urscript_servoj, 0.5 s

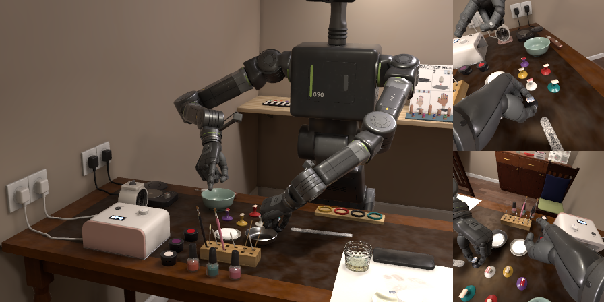R joints 34 59 -41 111 51 -52 57, 489 -229 126, 4 45 -89, 100 -9 0, 0, tips 33 78 96, 27 144 97, 5 40 65, -10 38 58, -22 37 55. L joints 66 -4 -79 28 113 -75 -59, 466 -75 21, -46 -1 -89, -3 100 0, 8, tips 15 -30 124, 15 -62 126, 7 -44 75, -10 -40 66, -21 -39 59. Torso joints 295. Base. Camera 1889 291 662, -90 -33 -28, -35 94 0
servoj([0.5923, 1.0230, -0.7195, 1.9457, 0.8950, -0.9045, 1.0022]) # right
rq_move(255) # right
set_thumb([0.033, 0.078, 0.096]) # right
set_index([0.027, 0.144, 0.097]) # right
set_middle([0.005, 0.040, 0.065]) # right
set_ring([-0.010, 0.038, 0.058]) # right
set_little([-0.022, 0.037, 0.055]) # right
servoj([1.1550, -0.0769, -1.3865, 0.4917, 1.9732, -1.3092, -1.0225]) # left
rq_move(235) # left
set_thumb([0.015, -0.030, 0.124]) # left
set_index([0.015, -0.062, 0.126]) # left
set_middle([0.007, -0.044, 0.075]) # left
set_ring([-0.010, -0.040, 0.066]) # left
set_little([-0.021, -0.039, 0.059]) # left
set_torso([0.295])
set_base([0.000, 0.000, 0.0000])

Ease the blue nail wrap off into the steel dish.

set_little([-0.021, 0.037, 0.055]) # right
servoj([1.1553, -0.0779, -1.3868, 0.4892, 1.9738, -1.3101, -1.0239]) # left
rq_move(255) # left
set_thumb([0.015, -0.037, 0.124]) # left
set_index([0.017, -0.053, 0.126]) # left
set_ring([-0.010, -0.040, 0.067]) # left
set_base([0.000, 0.000, 0.0002])
